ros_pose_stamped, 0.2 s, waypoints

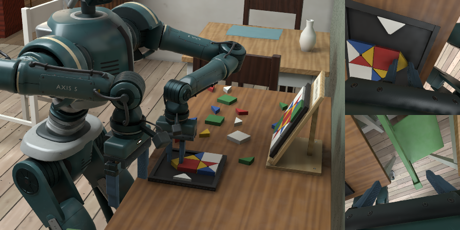R 386 -429 220, 0 0 -100, 0 -100 0, 110. L 287 31 35, 0 0 -100, -98 -19 0, 24. Base. Camera 857 -1276 818, -37 83 -41, 91 42 2
right_pose: {position: {x: 0.3856, y: -0.4286, z: 0.2199}, orientation: {x: 1.000, y: 0.000, z: 0.000, w: 0.000}}
right_gripper: {position: 0.1100}
left_pose: {position: {x: 0.2866, y: 0.0311, z: 0.0353}, orientation: {x: -0.771, y: 0.637, z: 0.003, w: 0.001}}
left_gripper: {position: 0.0238}
base: {forward: 0.0000, left: 0.0000, turn_left: 0.000}

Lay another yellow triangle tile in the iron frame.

left_pose: {position: {x: 0.2866, y: 0.0310, z: 0.0354}, orientation: {x: -0.769, y: 0.640, z: 0.003, w: 0.001}}
left_gripper: {position: 0.0388}
base: {forward: 0.0000, left: 0.0001, turn_left: 0.000}
